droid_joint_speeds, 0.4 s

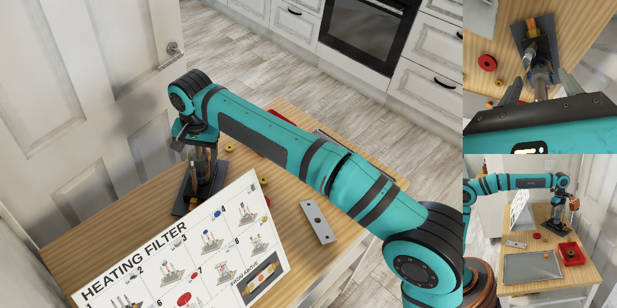R joints -22 17 74 0 88 60, 777 292 135, 0 0 -100, 62 79 -1, 72. Camera 154 507 893, 59 -30 -75, -45 -89 0

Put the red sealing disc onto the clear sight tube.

[0.00, 0.05, -0.44, 0.00, 0.39, 0.00, 0.34]
